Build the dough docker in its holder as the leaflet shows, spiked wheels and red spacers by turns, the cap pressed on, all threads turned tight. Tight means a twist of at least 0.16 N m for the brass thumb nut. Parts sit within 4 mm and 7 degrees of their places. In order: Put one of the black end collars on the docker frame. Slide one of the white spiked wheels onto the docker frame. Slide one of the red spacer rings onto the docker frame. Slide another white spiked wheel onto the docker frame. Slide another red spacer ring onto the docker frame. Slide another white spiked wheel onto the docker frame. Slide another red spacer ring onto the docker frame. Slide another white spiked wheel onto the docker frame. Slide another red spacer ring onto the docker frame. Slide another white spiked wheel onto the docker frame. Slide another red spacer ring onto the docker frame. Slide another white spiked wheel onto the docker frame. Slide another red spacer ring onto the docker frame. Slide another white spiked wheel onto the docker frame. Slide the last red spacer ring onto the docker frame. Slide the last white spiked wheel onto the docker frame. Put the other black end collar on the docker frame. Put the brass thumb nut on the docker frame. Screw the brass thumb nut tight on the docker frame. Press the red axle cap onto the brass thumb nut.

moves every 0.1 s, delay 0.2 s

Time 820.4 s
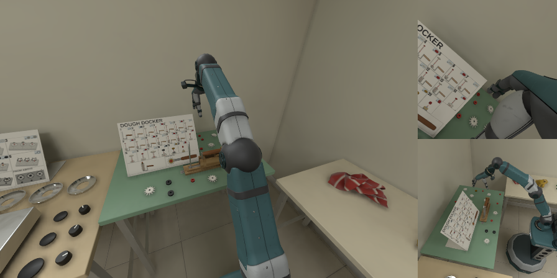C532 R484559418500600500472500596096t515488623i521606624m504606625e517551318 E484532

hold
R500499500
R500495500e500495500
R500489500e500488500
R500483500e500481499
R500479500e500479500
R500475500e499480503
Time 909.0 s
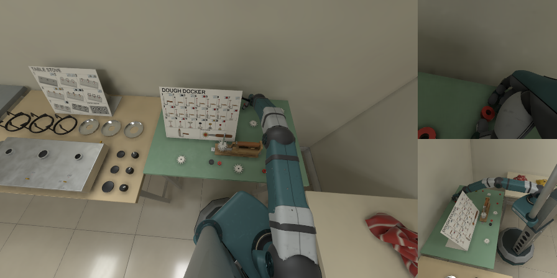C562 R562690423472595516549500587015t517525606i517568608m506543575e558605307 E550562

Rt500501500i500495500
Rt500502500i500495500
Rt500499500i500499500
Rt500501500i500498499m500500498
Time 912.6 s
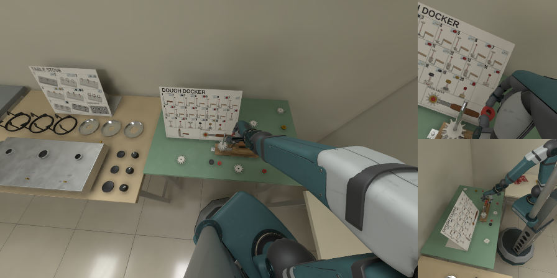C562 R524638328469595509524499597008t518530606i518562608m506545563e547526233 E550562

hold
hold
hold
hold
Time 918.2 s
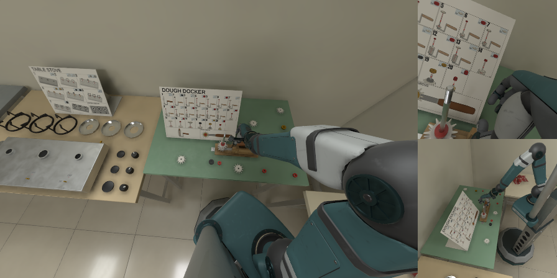C562 R537655342469594512537500593025t516519608i516575609m506544574e548533258 E550562

R550525543500510499500t499497501
R548531541500509500500
R546534539501508500500t501500500
R545537537501507499500t501500500
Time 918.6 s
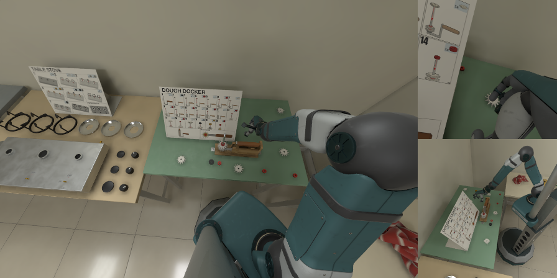C562 R556664359471595516550501587036t514512612i515582613m506544574e554543274 E550562

R542537535501506499500
R533531528501505500500
R523522519501504500500
R514512509
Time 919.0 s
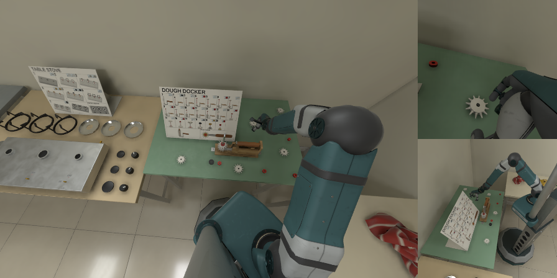C562 R570677372473595518556501583036t515512612i515582613m506544574e560555285 E550562

hold
hold
hold
hold
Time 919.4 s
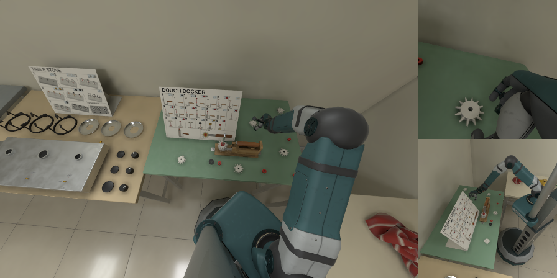C562 R575681376474595519559500581036t515512612i515582613m506544574e564561290 E550562

hold
hold
R501500500
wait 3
R495503506500499500500
R491507513500498500500
R489511516500497500500
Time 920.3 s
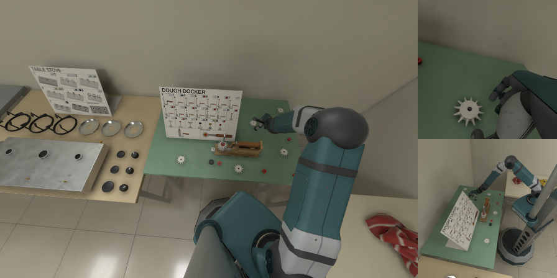C562 R575681376474595519559500581036t515512612i515582613m506544574e564561290 E550562

R491513513
R495513508500499500500
R498512503
R499507501
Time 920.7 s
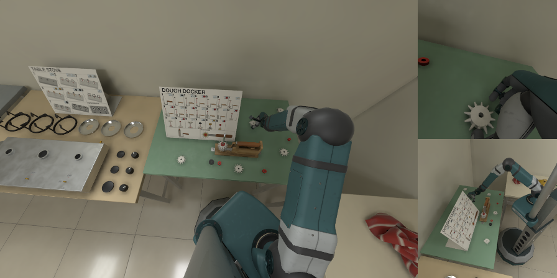C562 R571685381473595518556500583036t515512612i515582613m506544574e563566294 E550562

hold
Rt501505495i501495494
hold
Ri501496496
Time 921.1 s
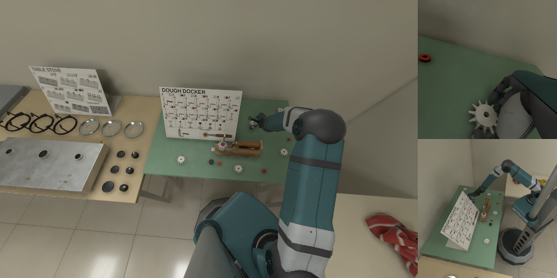C562 R571688382473595518556500583036t515512612i515582613m506544574e562569296 E550562

Rt500504498i500496499
Rt501505499i501495500
Rt501505499i501495500
Ri501495500
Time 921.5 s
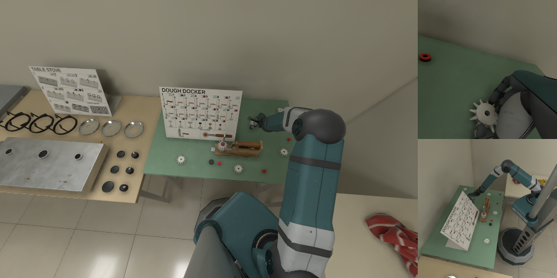C562 R571689382473595518556500583026t516518607i516575608m506544574e562569296 E550562

Rt500502500i500495500
Ri500495500
Rt500501500i500495500
Rt499500500i500499500
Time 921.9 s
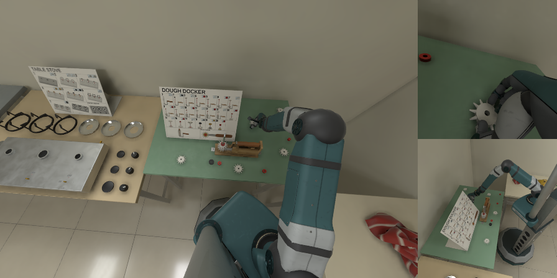C562 R571688382473595518556500583019t517522606i517569608m506544574e562569296 E550562

Rt500503499i500498499m500500499
Rt500506498i501495497m500500497
Rt500507498i501493497
Rt500507498i501491497m500500497
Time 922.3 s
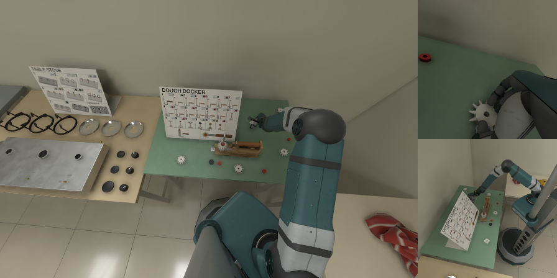C562 R571688382473595518556500583018t517522607i517568608m506544574e562569296 E550562

Rm500500497
Rm500500497
Rm500500497
hold
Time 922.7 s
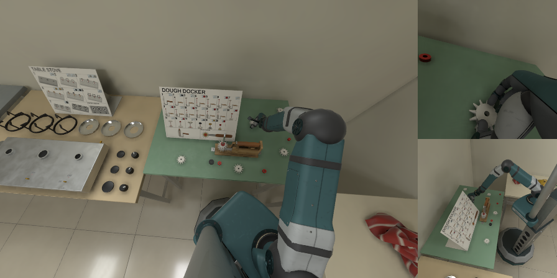C562 R571688382473595518556500583018t517523607i517568608m506544570e562569296 E550562

R500499499m500500497
R499489498
R496476495500499500500m500500497
R485466482500498500500
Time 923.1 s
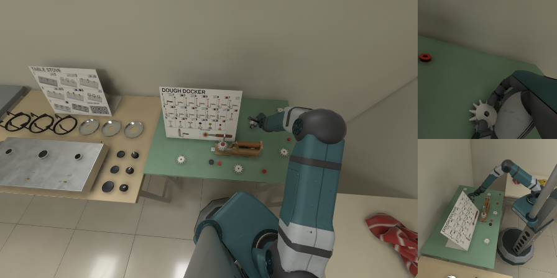C562 R571687382473595518556500583018t517523607i517568608m506544565e562567295 E550562

R474464468500496500500
R467464459500495500500
R465464456500494500500
R463464455500494500500
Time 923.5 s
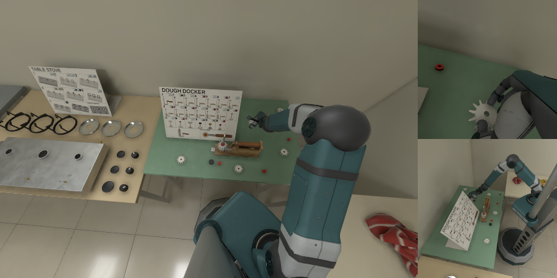C562 R562673371472595517552499585018t517523607i517568608m506544563e558553284 E550562

R462464455499493500500
R462464455499493500500
R462464455499492500500
R462465455499492500500
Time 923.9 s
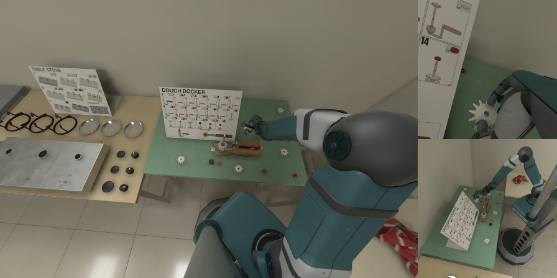C562 R548658352471595515544499590018t517523607i517568608m506544563e551538266 E550562

R461464456499491500500
R461464456499490500500
R463466457499490500500
R470474466499492501500
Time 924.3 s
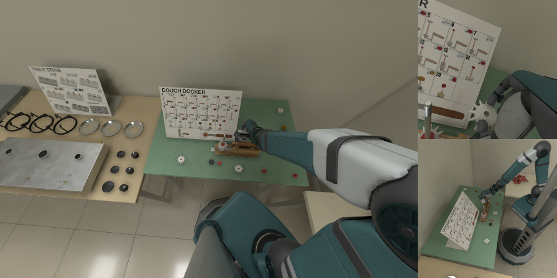C562 R535645336470595512534499594018t517523607i517568608m506544563e548530249 E550562

R478481476499494501500
R487490488
hold
hold
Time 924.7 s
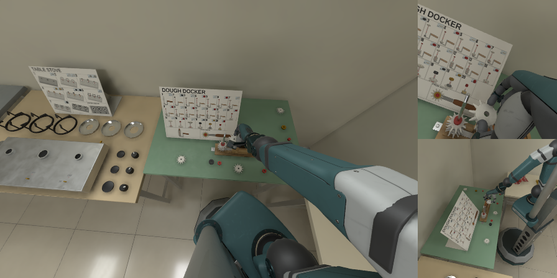C562 R525635323469595508524499597018t517523607i517568608m506544563e548526227 E550562

hold
hold
R499500500
R499500500500499500500
R498500500
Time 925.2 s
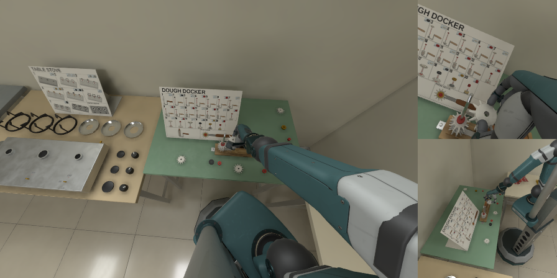C562 R524635323468594508524500597018t517523607i517568608m506544563e548526227 E550562

hold
hold
hold
R494500510500499500500
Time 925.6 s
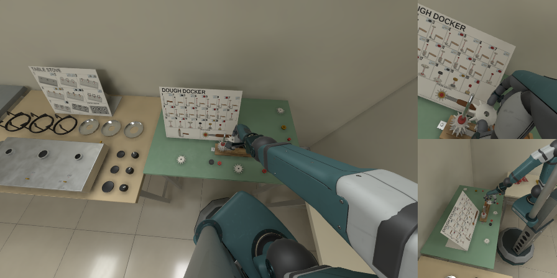C562 R524635323468595508523500597018t517523607i517568608m506544563e548526228 E550562

R488500521500498500500
R484501528500497500500
R484503527500497500500
R489506517
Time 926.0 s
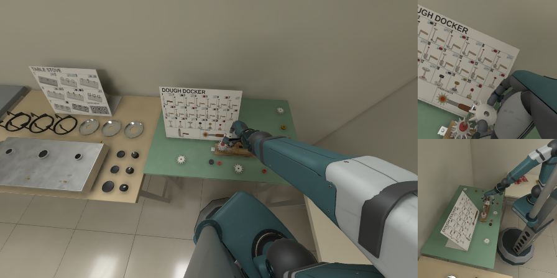C562 R521635329468595507521500598018t517523607i517568608m506544563e547526232 E550562

R495509507
R499509501
R500510500
R500514500
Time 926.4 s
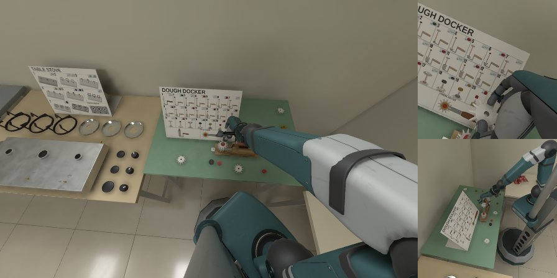C562 R517638335468595506519500598018t517523607i517568608m506544563e545528241 E550562

R500518500
R500516499
R500512500
hold
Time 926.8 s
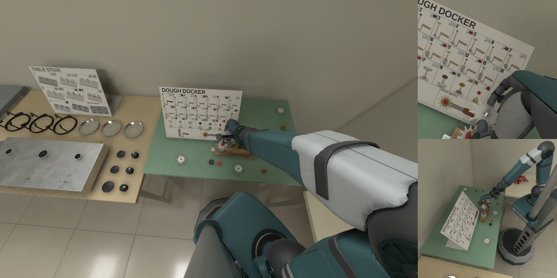C562 R517645335468595506519500598018t517523607i517568608m506544563e544529246 E550562

hold
hold
R501500499
R500502499
R500513500
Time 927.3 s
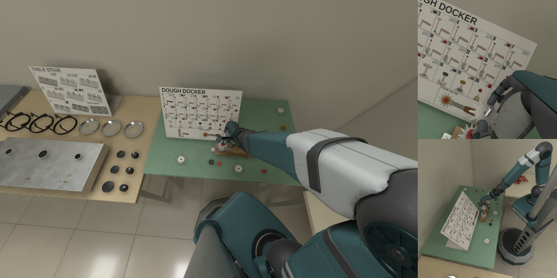C562 R517646335468595506519500598018t517523607i517568608m506544563e543530248 E550562

R500526500
R501539500
R501543500
R501536500
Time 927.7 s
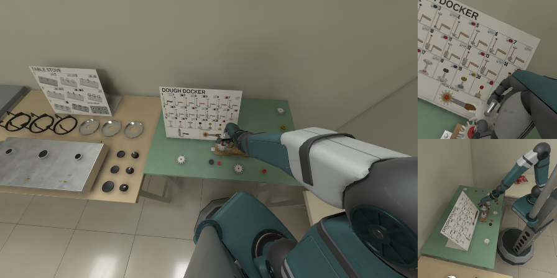C562 R517653335468595506519500598018t517523607i517568608m506544563e541533256 E550562

R500523500t500506498i501494498m500501499
R500511499t500502499i500498499m500501500
Rt500499500i500501500m500499500
Rt500496500i500503500m500499501
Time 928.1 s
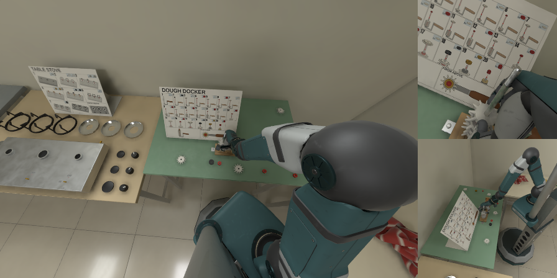C562 R517666335468595506519500598018t517523607i517568608m506544563e540538265 E550562

Rt499494501i500505500
Rt499497500i499506500m500500505
Rt500499499m500500506
Rt500501499m500499507
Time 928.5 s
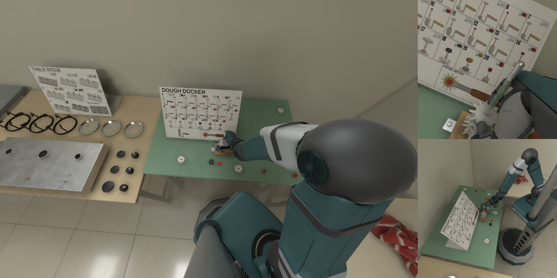C562 R517667335468595506519500598024t516519608i517572608m507544564e539538266 E550562

Ri500500499m500500506
hold
hold
Rm500500501
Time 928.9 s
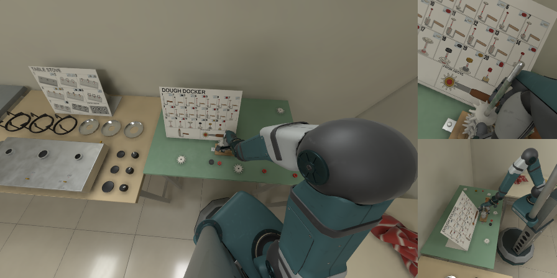C562 R517667335468595506519500598025t516519607i516575608m507543572e539538266 E550562

hold
R501500500
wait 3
R505490499500501500500
R512480497500503500500
R529475492500507500500
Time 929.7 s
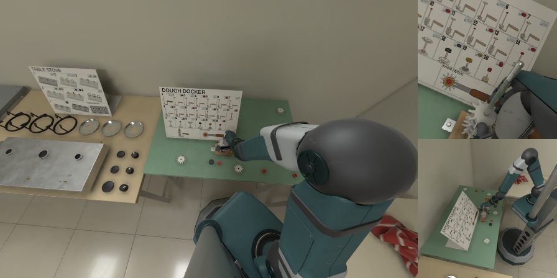C562 R517667335468595506519500598024t516519607i516574607m506543574e540537265 E550562

R546477486500511500500t501504499i501496500
R556480482500514500500t500502500i500498500
R559483480500515500500t500503500i500497500
R562488485500516499500t500500499
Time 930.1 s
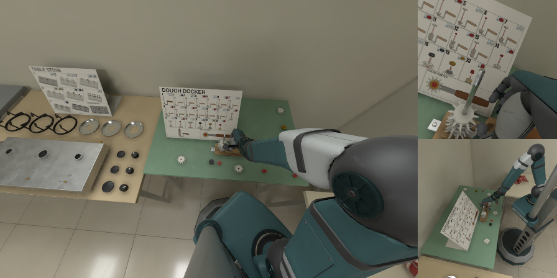C562 R530657331469594510531500595022t516521606i517572607m506543574e547531252 E550562

R565492493499517499500t500501500
R567498495499518499500t500501500i500498500
R568503493500518500500t500500501i500500501
R567508488500518499500t500502499i500497499
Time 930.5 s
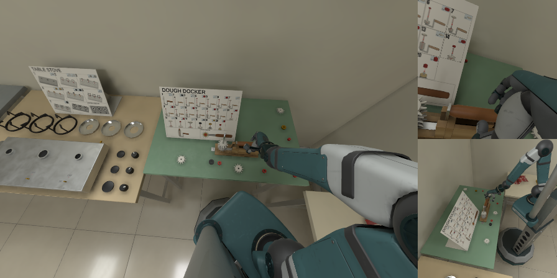C562 R555652326472594517552500586019t516523606i517571607m506543574e552529245 E550562

R567512484500518499500t501500500i500501500
R565516480500518499500i500501500
R563518476500518499500
R560521472500517499500
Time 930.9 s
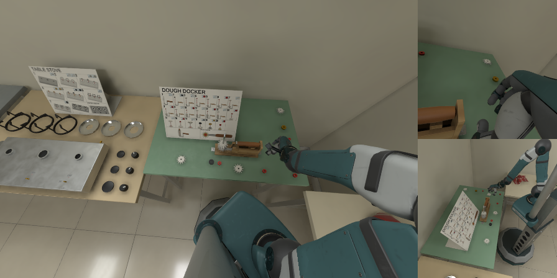C562 R577655323476594523569500572017t517524606i517569607m506543574e558530247 E550562

R557525468499517499500
R553528465499517499500
R549530462500516499500
R544533459500516499500
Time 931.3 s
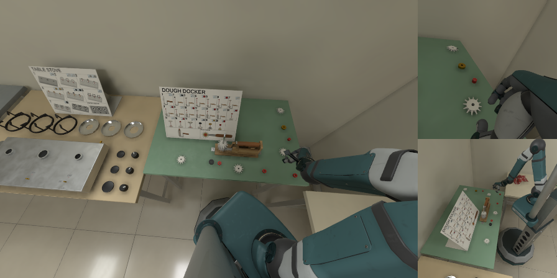C562 R600663313482594528584500554019t517523606i517571608m506543574e569533252 E550562

R537533459500515499500
R527528466500511499500
R518520474499508499500
R510511485
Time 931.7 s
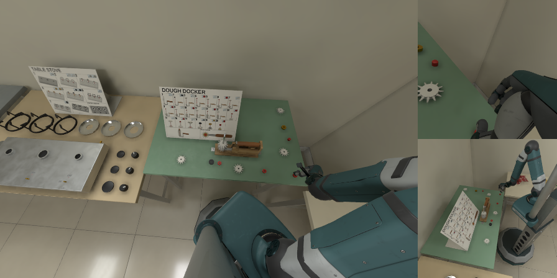C562 R617676298488594531594500534019t517523606i517571608m506543574e584541257 E550562

R505504493
hold
hold
hold
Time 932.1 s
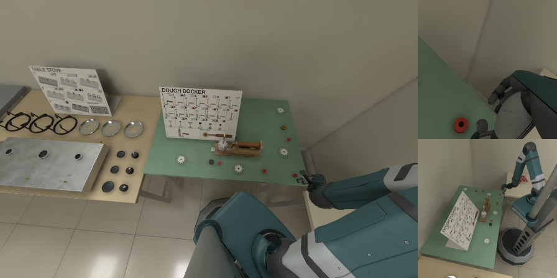C562 R622681292491595531596500527019t517523606i517571608m506543574e591545257 E550562

hold
R493505505500498500500
R486510511500495500500
R484514514500494500500
R486515513500495500500
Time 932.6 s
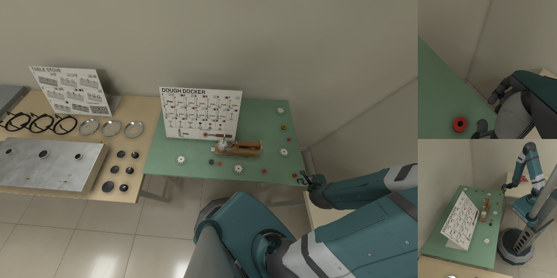C562 R621682292491595531596500528019t517523606i517571608m506543574e591546258 E550562

R490515509500497500500
R495513504500498500500
R498508501
hold
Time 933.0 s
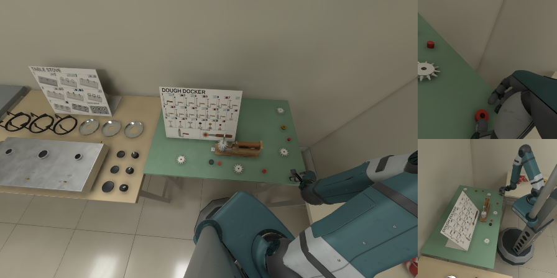C562 R615689297489595530594500535019t517523606i517571608m506543574e594553266 E550562

hold
Rt500505500i501495500
hold
Ri500495500
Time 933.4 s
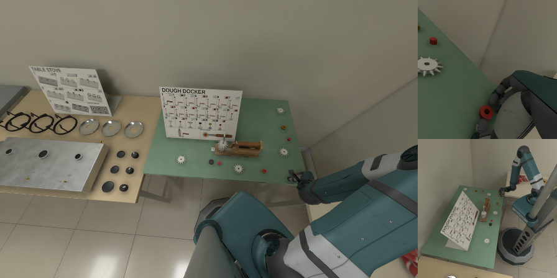C562 R615690297489595530593500536018t517523606i517570608m506543574e594553266 E550562

Ri500495500
Rt500501500i500495500
Rt500502500i501495500
Rt500499500i500499500
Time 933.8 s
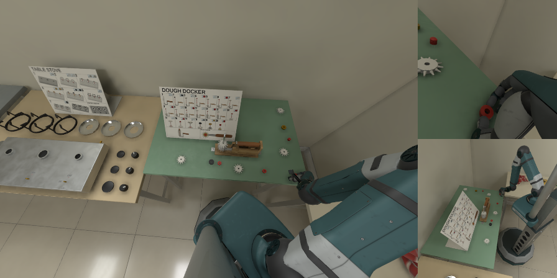C562 R615690297489595530593500536010t518528606i518563608m507543574e594553266 E550562

Rt500501499i501498499m500500499
Rt500504498i501497497m500500497
Rt500505498i501496497
Ri500496498m500500497
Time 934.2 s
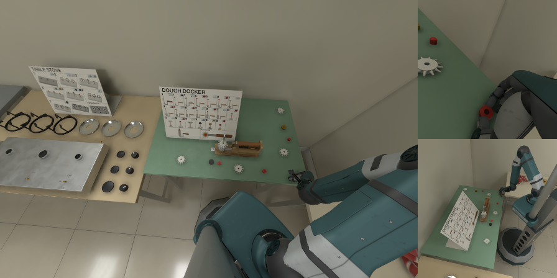C562 R615690297489595530593500536009t518528606i518562608m507543573e594553266 E550562

Rt500502500i500495499m500500497
Rt499500500i500496499m500500497
Rm500500497
Rt500501499m500501498
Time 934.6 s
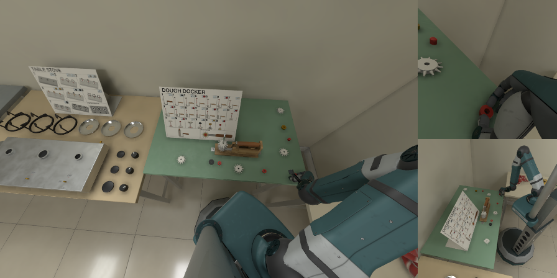C562 R615690297489595530593500536008t518530606i518562608m507543569e594553266 E550562

R499494501
R498482501
R492471509500497500500
R481465524500492500500
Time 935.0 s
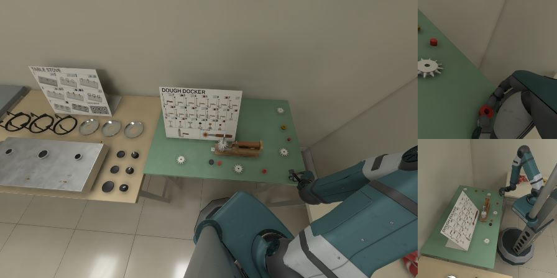C562 R615688297489595530593500536008t518530606i518562608m507544567e593552266 E550562

R471463535500487500500
R462464539500485500500
R455466536500484500500t500502499i501496498m500500499
R450467533500484501500t499503499i501495498m500500498
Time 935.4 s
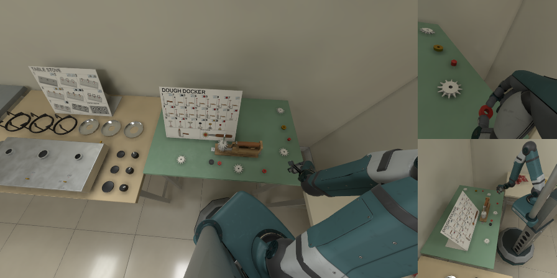C562 R607674307485595529588500547008t518530606i518562608m507544567e581541260 E550562

R447469530500484501500t499503498m500500497
R443470527500483501500t499504498i501494497
R440472522500483500500t500504498i501493497m500501498
R438473517500483501500
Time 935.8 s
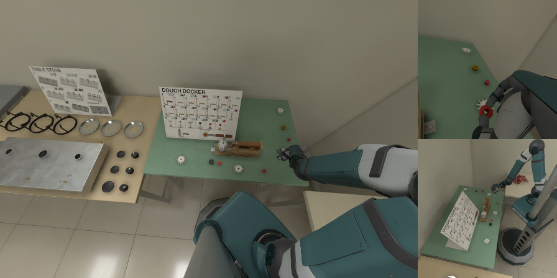C562 R587661319479595524575500566008t518530606i518562608m507544564e565533253 E550562

R436474513500483501500
R434475509501482501500
R434476503501482501500
R434477498500482501500
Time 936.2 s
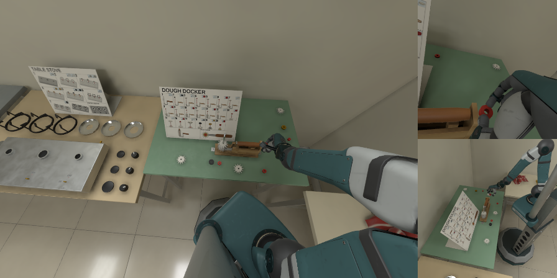C562 R560649325473595518555500584008t518530607i518562608m507545563e552528241 E550562

R434478497500482501500
R434480497500483501500
R442484500500485501500
R455489504499489501500
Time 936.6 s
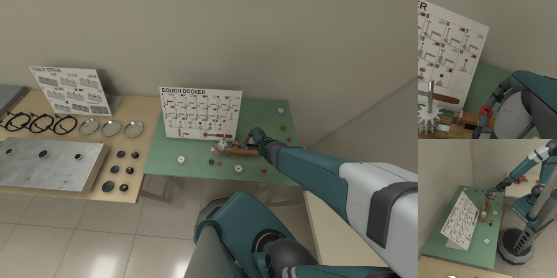C562 R535640324470595511533499594008t518530607i518562608m507545563e548526231 E550562

R470494505499493501500
R484497503
Rt499503498i501494497
Rt499501499i501496498
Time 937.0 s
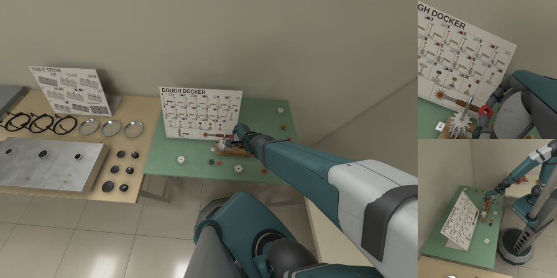C562 R523637325469595507523500597008t518530607i518562608m507545563e547526231 E550562

Rt499500499m500499502
Rm500499503
R499501502
R495501510500499500500m500500502
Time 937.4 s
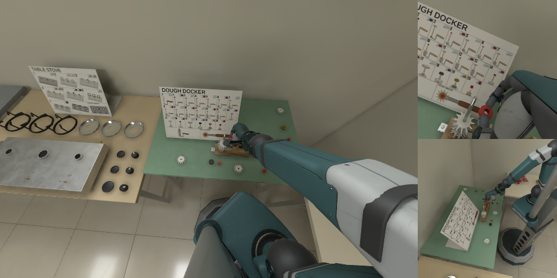C562 R522636325468595507522500597009t518530606i518562608m507545564e547526231 E550562

R490501519501498500500
R489502522
R490504519500499500500
R494507511500499500500
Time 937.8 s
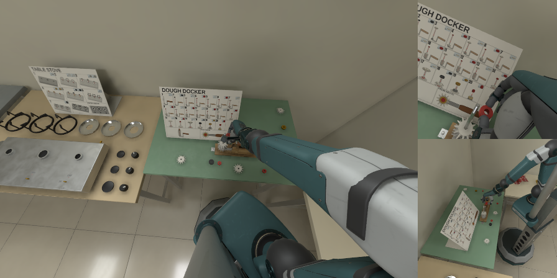C562 R519637332468595507521500598009t518529606i518562608m507544566e546527237 E550562

R497509504
R500510500
R500510499
R500513500
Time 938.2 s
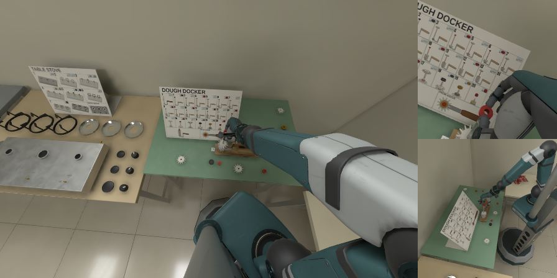C562 R517640335468595506520500598009t518529606i518562608m507544566e545528242 E550562

R500517500
R501516500
R501512499
hold
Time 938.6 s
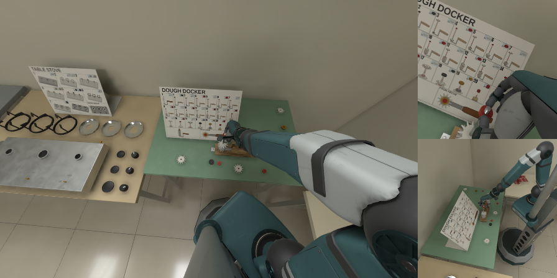C562 R517646335468595506520500598009t518529606i518562608m507544566e543530248 E550562

R500502500
hold
R500500500
R500501500
